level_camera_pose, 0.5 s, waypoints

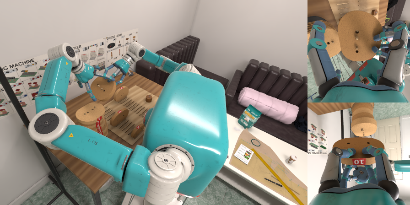R -161 486 704, -57 58 -58, 18 -60 -78, 26, tips 0 -19 122, 20 0 123, 0 21 123, -22 0 122. L -206 472 646, 41 82 40, -9 -40 91, 126, tips 0 86 115, 86 0 115, 0 -86 115, -86 0 115. Base. Camera 917, 9 65 76, 99 -13 0
R460622426443558442518440422026t500500500i500500500m500500500r500500500 L449618412541582540491460591126t500500500i500500500m500500500r500500500 B500500500

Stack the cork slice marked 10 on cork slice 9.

R461622425444557440522440423012t500530478i457502460m500456460r543502462 Lt500500499
